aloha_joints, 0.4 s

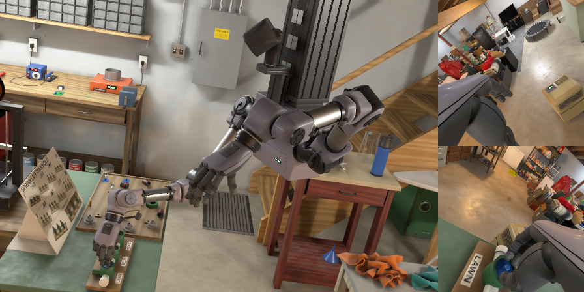R joints 32 -8 60 21 -67 -51, 617 -115 88, 0 0 -100, 65 76 0, 19, tips 15 30 124, 22 65 125, 5 64 125, -11 40 64, -27 38 58. L joints -23 143 74 -26 44 166, 593 425 635, 0 0 -100, -100 0 0, 96, tips 15 12 123, 26 -105 124, 5 -106 125, -16 -106 122, -40 -102 103. Torso joints 792. Base. Camera 1177 1268 1148, -53 -77 -36, -85 51 16
[-0.398, 2.495, 1.284, -0.448, 0.772, 2.895, 1.00, 0.015, 0.012, 0.123, 0.026, -0.105, 0.124, 0.005, -0.106, 0.125, -0.016, -0.106, 0.122, -0.040, -0.102, 0.103, 0.557, -0.142, 1.046, 0.364, -1.166, -0.886, 0.20, 0.015, 0.030, 0.124, 0.022, 0.065, 0.125, 0.005, 0.064, 0.125, -0.011, 0.040, 0.064, -0.027, 0.038, 0.058, 0.792, 0.000, 0.000, 0.000]

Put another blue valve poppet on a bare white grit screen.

[-0.398, 2.495, 1.283, -0.447, 0.773, 2.894, 1.00, 0.015, 0.012, 0.123, 0.026, -0.105, 0.124, 0.005, -0.106, 0.125, -0.016, -0.106, 0.122, -0.040, -0.102, 0.103, 0.304, -0.105, 1.470, 0.192, -1.200, -0.501, 0.22, 0.015, 0.030, 0.124, 0.022, 0.065, 0.125, 0.005, 0.064, 0.126, -0.011, 0.040, 0.066, -0.027, 0.038, 0.059, 0.792, 0.000, 0.000, 0.000]
